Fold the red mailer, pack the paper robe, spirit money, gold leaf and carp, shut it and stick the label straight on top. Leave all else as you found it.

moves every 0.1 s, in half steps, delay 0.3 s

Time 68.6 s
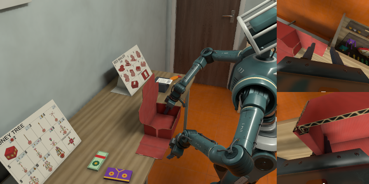C529 R536734607463592515464500407009e607647640 L532725501466584542465530411050e577652413

L494542503501496510500
L490584506502494520500
L490598506505494524500
L487590506505494524500e535578523
L478556510
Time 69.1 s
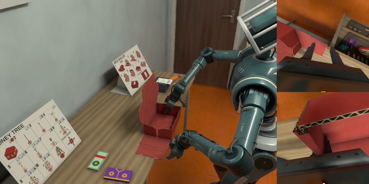C529 R536734607463592515464500407009e607647640 L531731501461582541465528411050e579660415

L462520517501498505500
L452502518
L455498518
L472478512500500500500
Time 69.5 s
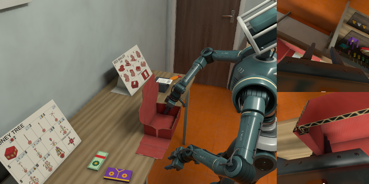C529 R536734607463592515464500407009e607647640 L526746503449575542464526410050e582672420

R510542499 L490456506503500499500
L495444504506498497500
L497444505506500494500
R510542499503496502500 L500444516509504484500
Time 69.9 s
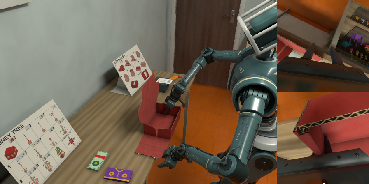C529 R536734607463592515462500407009e607647640 L520743506448574543464527411050e579670421

L500444528514506476500
L500444535514508471500
R509542496 L503448539516510470500
L504460544516514465500
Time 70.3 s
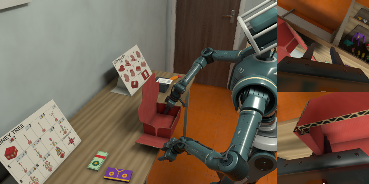C529 R536734608462591515462499407009e607647640 L520730508455575549465535413050e575662419

L505472547513518461500
L503476550513520461500
L504478553513520461500
L507480560511520465500
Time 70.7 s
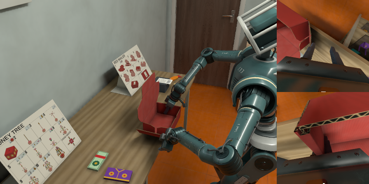C529 R536734608463591515461500408009e607647640 L522720517479577560468553421050e568659422

L509484568508520467500
L510492571503520472500
L510500571502516478500
L512516570499510486500
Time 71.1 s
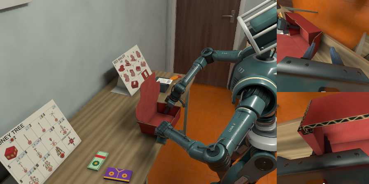C529 R536734608463591517460501408010e607647640 L525715528509574567472567431050e561665432

L517534573495506492500
L500538556482498503500
L492534544469496510500
L491530532461498514500
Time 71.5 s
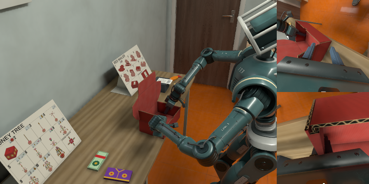C529 R537734609465591520459504409012e606647639 L528716540526571565473570434050e556670445

L489522519462498517500
L488520512466496519500
L487522511468494523500e478486541
L482524510470494527497
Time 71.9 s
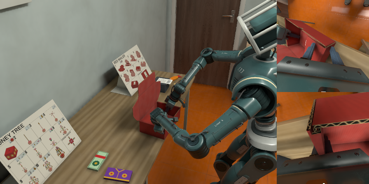C529 R536734608464591518461503408012e606647639 L527721548518586548468551420051e549669456

L478526510473494530500
L472528512480494534500
L466530506484496535500
L454532499488496540500
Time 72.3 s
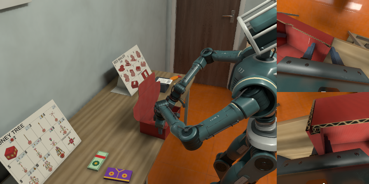C529 R536734608464591518462503408011e606647639 L525725550499596526464524410048e546667465

L448528493493496540500
L467518492496498526503
L485506498
L494504499
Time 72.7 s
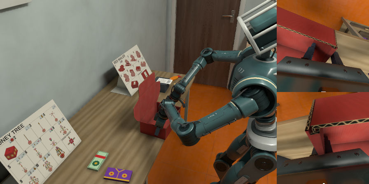C529 R536734608463591517462502408011e607647639 L517731551471594516463504407048e546669469

hold
hold
hold
L483504509498506499500
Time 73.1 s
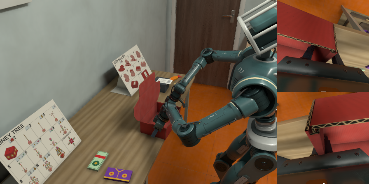C529 R536734608463591517462502407011e607647640 L514732550464592515464501407051e546669469

L470504515498514499500
L465504516499516502500
L468504516500514500500
L478502510500508500500
hold
